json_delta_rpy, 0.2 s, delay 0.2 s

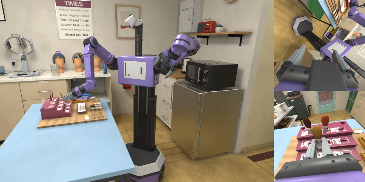R 559 -359 115, 63 -64 -43, -71 -71 2, 21. L 450 324 357, -39 -58 -72, -19 -71 67, 94. Base. Camera 1437 611 516, -88 -40 -27, -41 91 1

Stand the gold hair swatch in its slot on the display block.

{"right": {"position": {"x": -0.8, "y": -2.7, "z": -1.5}, "rotation": {"roll": -0.7, "pitch": -0.8, "yaw": 0.1}, "grip": 0.00}}
